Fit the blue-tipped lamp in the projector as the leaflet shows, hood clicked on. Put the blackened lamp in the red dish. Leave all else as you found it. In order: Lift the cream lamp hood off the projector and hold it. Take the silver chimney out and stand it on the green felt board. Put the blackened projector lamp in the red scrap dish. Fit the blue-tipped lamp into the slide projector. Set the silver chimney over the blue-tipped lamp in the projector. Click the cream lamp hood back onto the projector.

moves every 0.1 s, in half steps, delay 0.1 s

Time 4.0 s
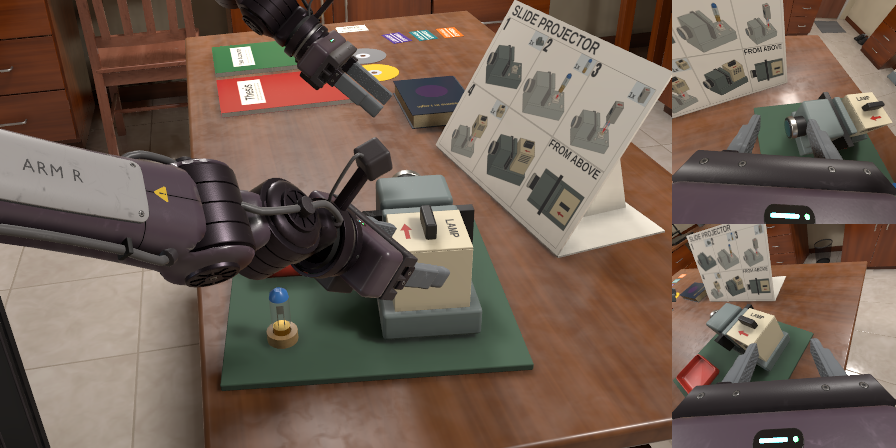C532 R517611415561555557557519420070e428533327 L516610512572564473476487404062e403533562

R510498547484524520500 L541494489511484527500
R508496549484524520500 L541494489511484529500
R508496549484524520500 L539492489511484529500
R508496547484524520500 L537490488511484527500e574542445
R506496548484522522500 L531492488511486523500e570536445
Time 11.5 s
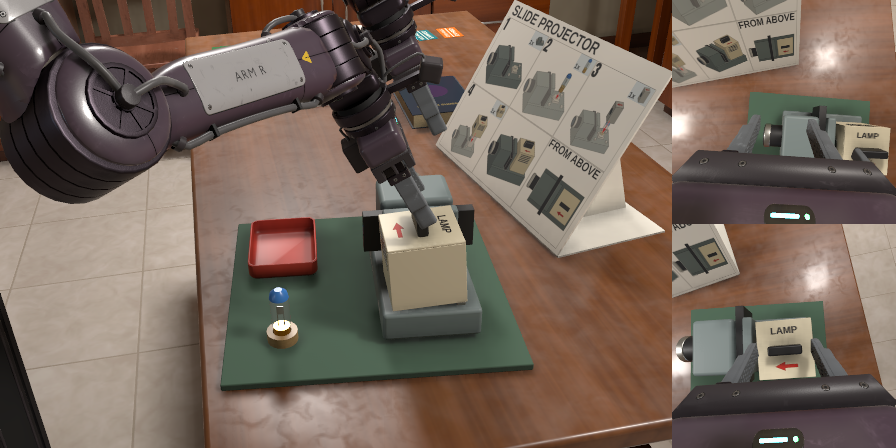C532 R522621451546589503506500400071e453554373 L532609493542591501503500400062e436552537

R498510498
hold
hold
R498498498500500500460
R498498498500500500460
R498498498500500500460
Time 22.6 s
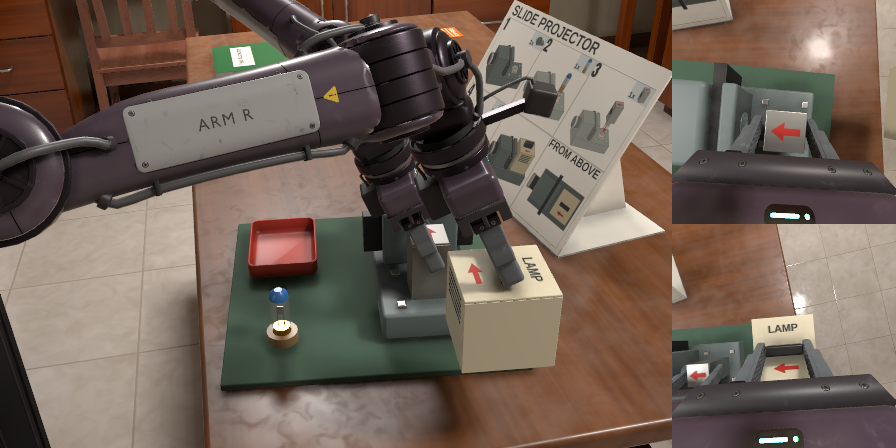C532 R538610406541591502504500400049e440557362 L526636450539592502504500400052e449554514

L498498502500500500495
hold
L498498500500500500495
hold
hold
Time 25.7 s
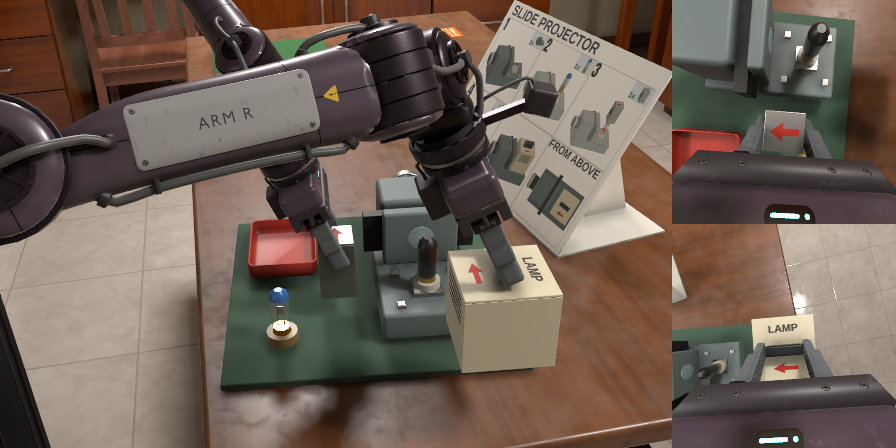C532 R538610406541591502504500400049e441557362 L497639457538592502504500400046e439554530

L498530500
L498522500
L498514500498500500517
hold
hold
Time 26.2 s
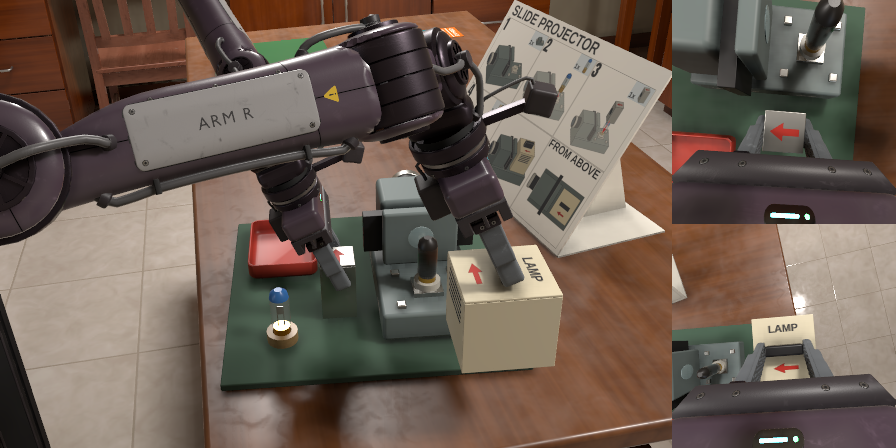C532 R538610406541591502504500400049e441557362 L497647457538592501504500400046e441554528

hold
hold
hold
hold
hold
hold
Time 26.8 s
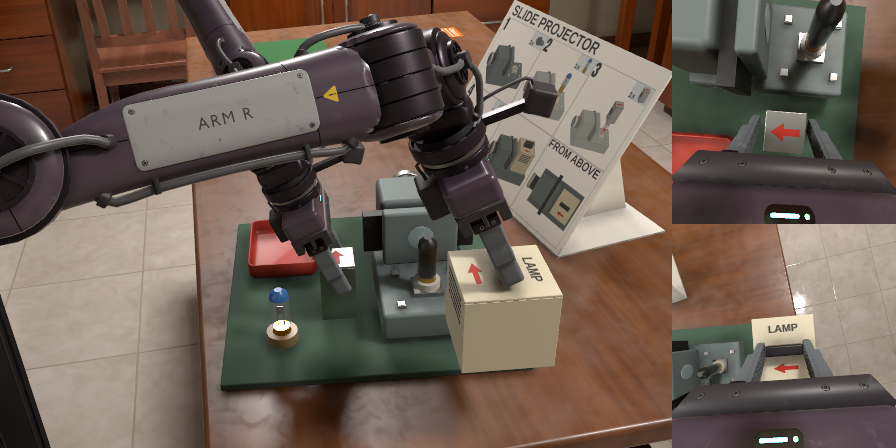C532 R538610406541591502504500400049e441557362 L497647457538592501504500400063e441554528

hold
L498476500
L498448500
L502422500
L510410499500502500500e479506511
L539424491500512500500e493510489
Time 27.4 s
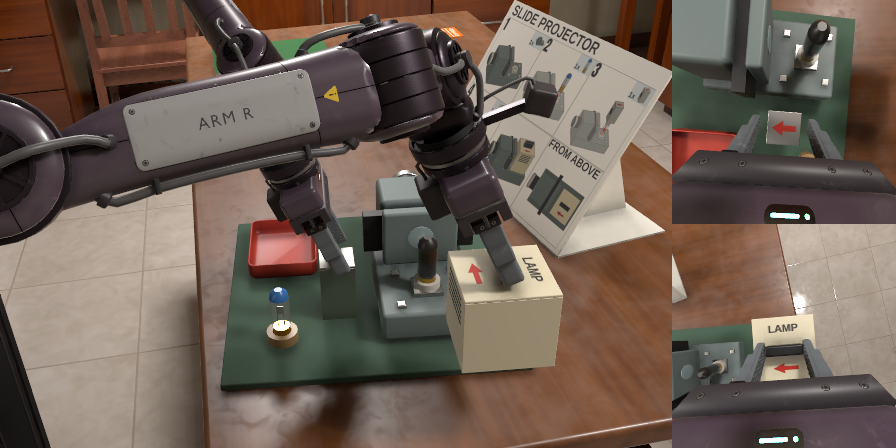C532 R538610406541591502504500400049e441557361 L497637457538592501504499400063e439553531

L569448486502522502495e516508468
L588474480500526502500e541500457
L590496477500526500500e553492458
L571502484500522500495
L547500490500516500500
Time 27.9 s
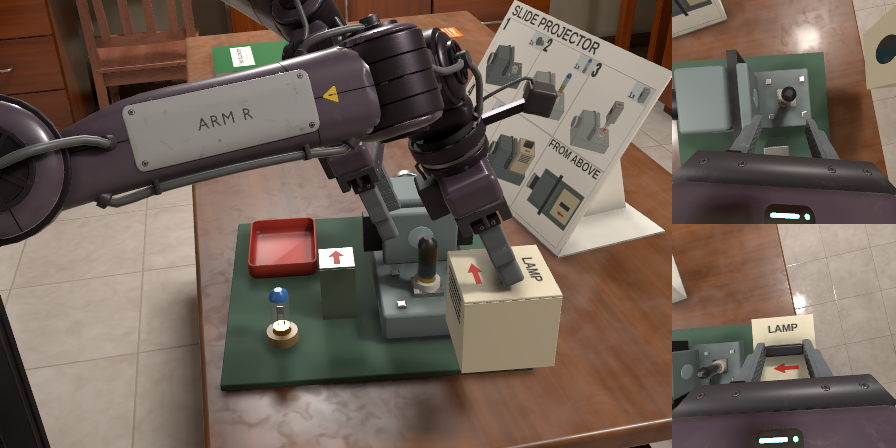C532 R538610406541591502504500400049e441557362 L516625452537593494485500401058e445554524

L526498495500510500494
L512498497
L504498500
hold
hold
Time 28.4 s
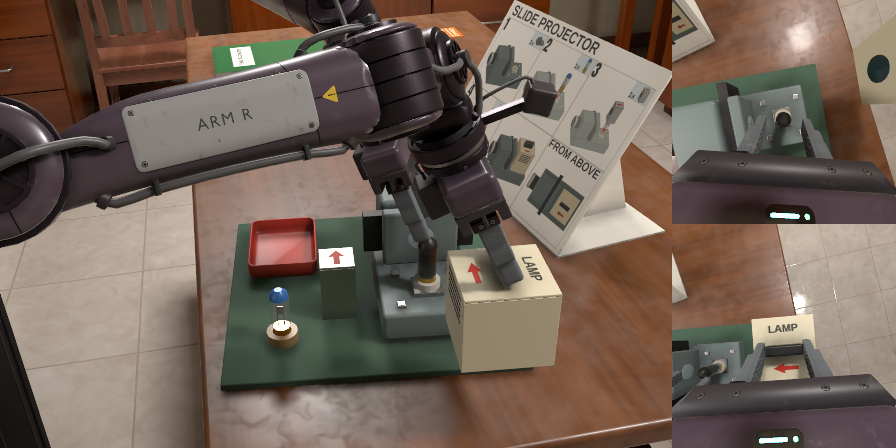C532 R538610406541591502504500400049e440557362 L524626450536593491477500403047e450552520

hold
L504520500
L510544497
L510554499
L504554500500502498500
L498542500
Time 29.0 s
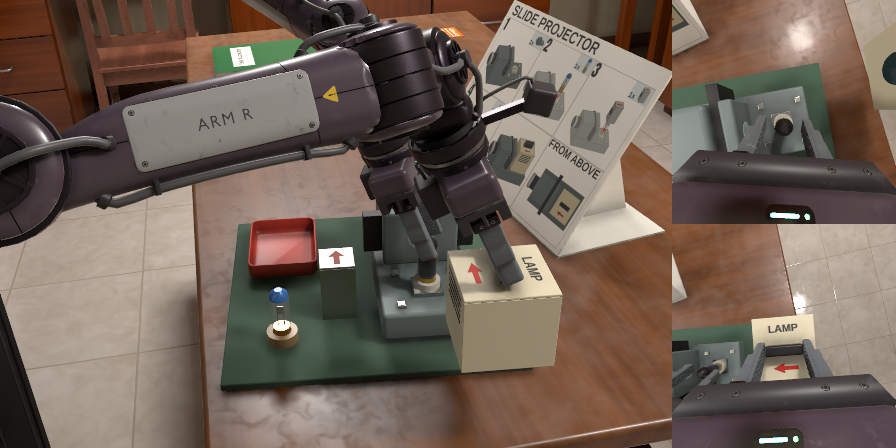C532 R538610406541591502504500400049e440557362 L526634450536593492477500403047e452552518

L496524502
L496510500
hold
L498498500
L498498502498500500497
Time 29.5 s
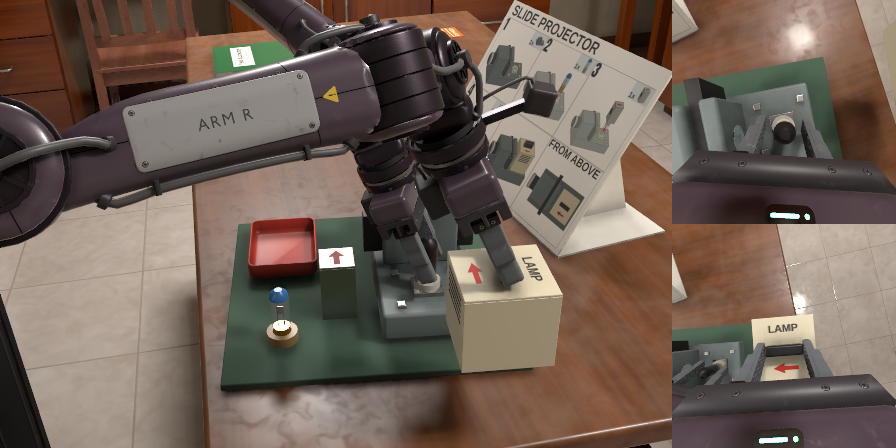C532 R538610406541591502504500400049e440557362 L526641450537593491476500403047e452552516

hold
L498498502500500500500
L498498500500500500497
hold
L498498500500500500497
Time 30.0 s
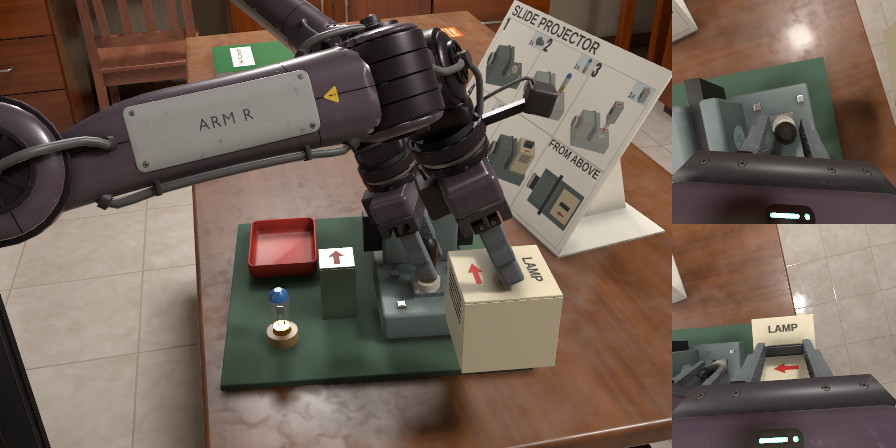C532 R538610406541591502504500400049e440557362 L526641450536593491476500403042e452552516

hold
L498498502500500500497
hold
L498498502500500500497
hold
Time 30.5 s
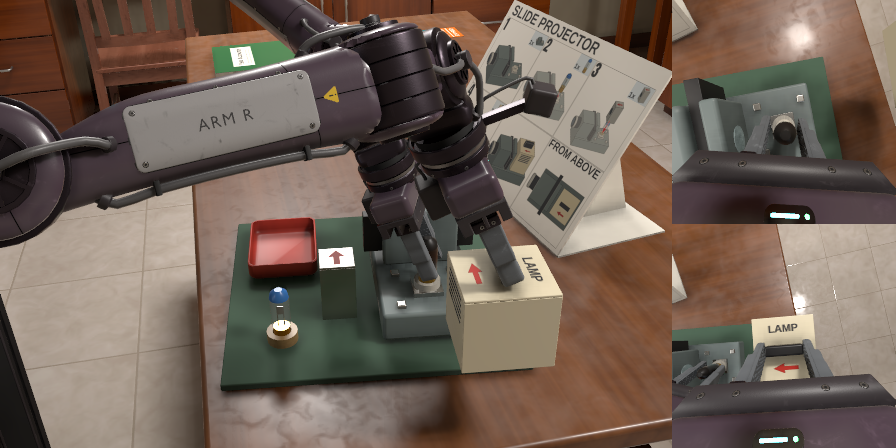C532 R538610406541591502504500400049e440557362 L526641450536593491476500403033e452552516

L498498500500500500497
hold
L498498500500500498497
hold
L496498502500500500497
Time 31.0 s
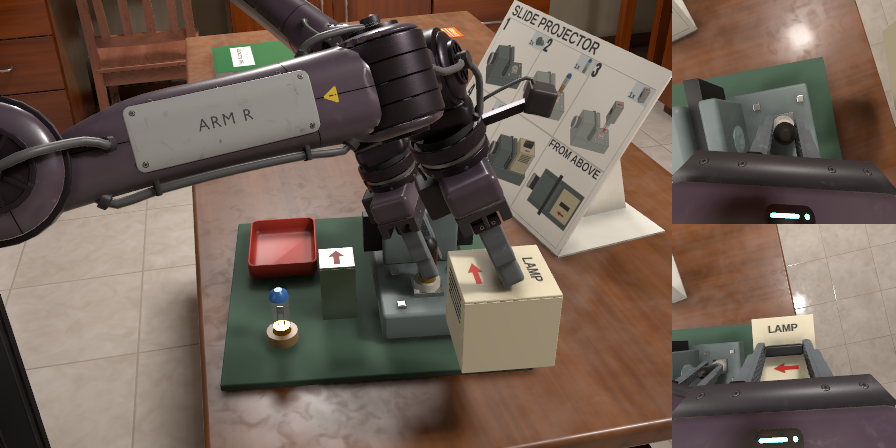C532 R538610406541591502504500400049e440557362 L526641450536593491476500403027e452552516

hold
L498498502500500500497
hold
L498498502500500500497
L498498500500500500497
L498498500500500500497
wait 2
L498482502500500500497
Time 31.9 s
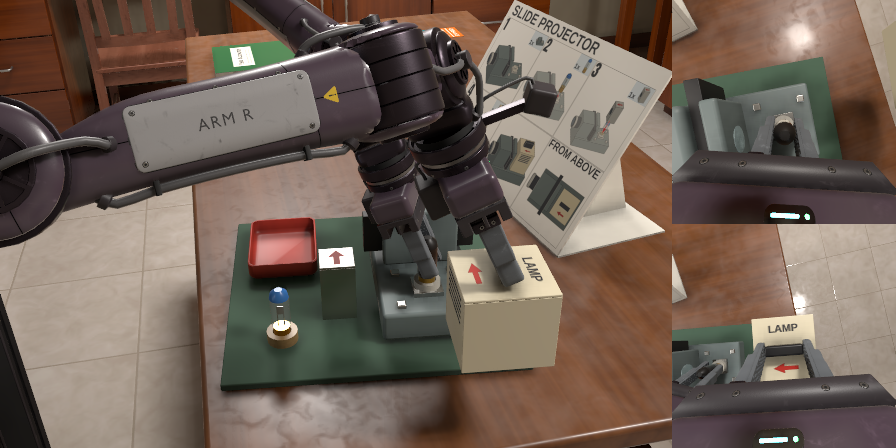C532 R538610406541591502504500400049e440557362 L526641450536593491476500403024e452552516

L496464500
L494448501
L486438502
L458444499e475508523
L423462499e457516529
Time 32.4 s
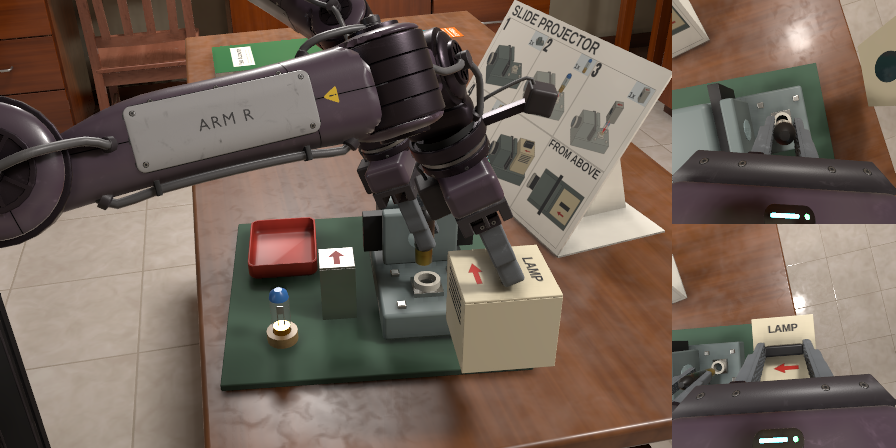C532 R538610406541591502504500400049e440557362 L524628450536593490476500403024e451551520

L404482509500498500500
L402496522
L408504541500496500500
L420506560
L432506574500494500500
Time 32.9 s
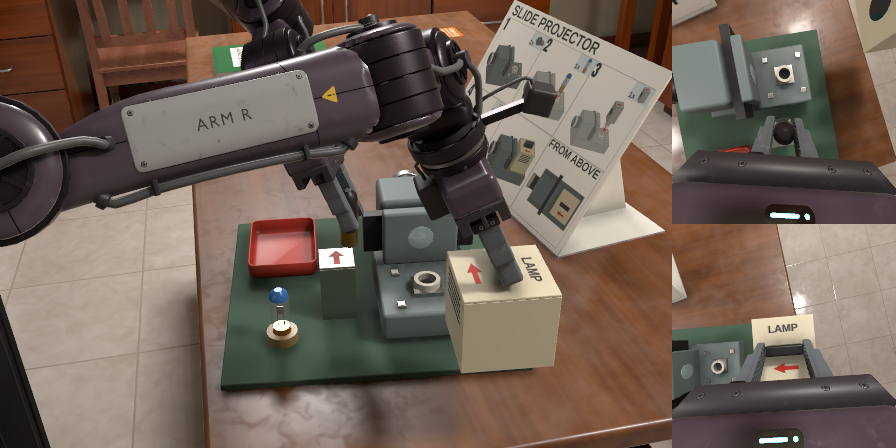C532 R538610406541591502504500400049e440557362 L499625456537593491478500402024e439553533

L441506581500494500500
L444508585500494502500
L444508585500494500500
L444510585500494500500
L449516580500494500500
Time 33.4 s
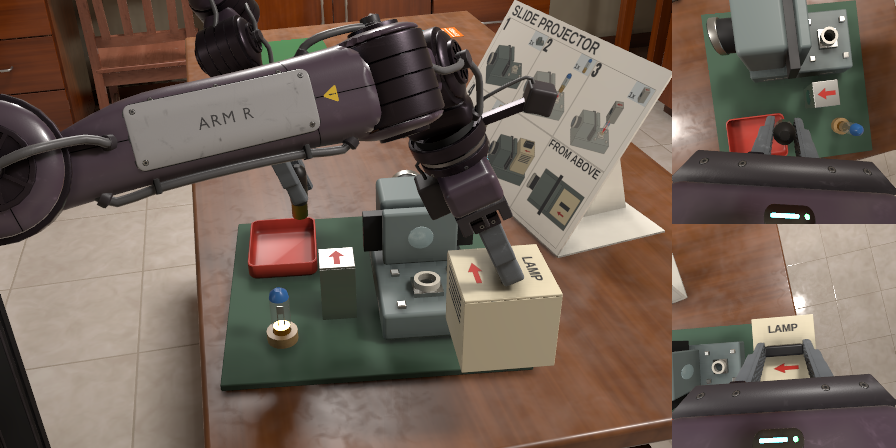C532 R538610406541591502504500400049e441557362 L484627479537593493483500401024e427541554

L461534561
L476548537502498500500
L488544518502498500500
L495528505
L498512498
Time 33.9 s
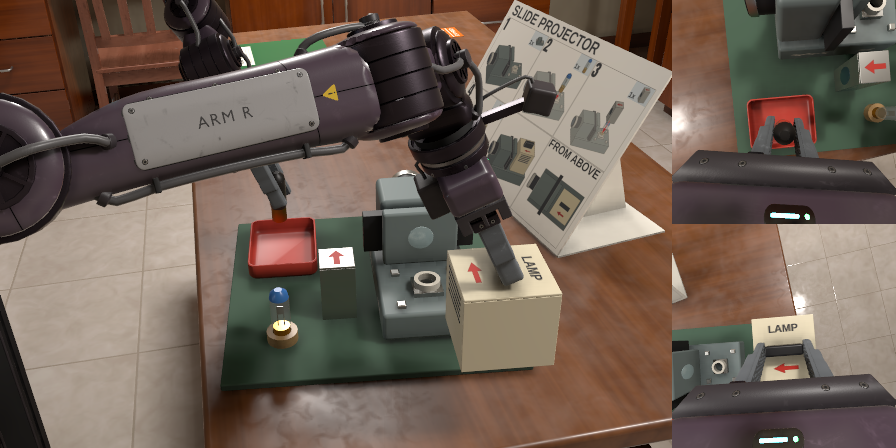C532 R538610406541591502504500400049e441557362 L477637491537593495487500401024e422535560

hold
hold
L498498500
L498502500
L500522500
L500542500
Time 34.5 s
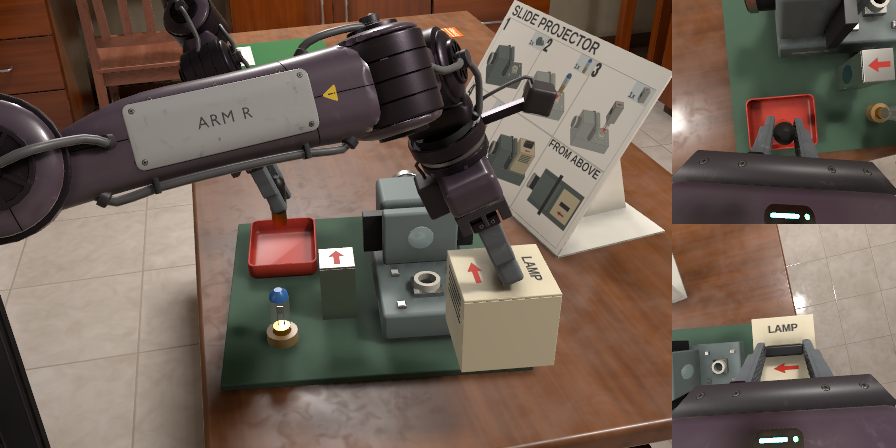C532 R538610406541591502504500400049e441557362 L476638491537593495486500401024e422536560

L500548500
L500544498
L498532498
L498516500500500500523
L498506500
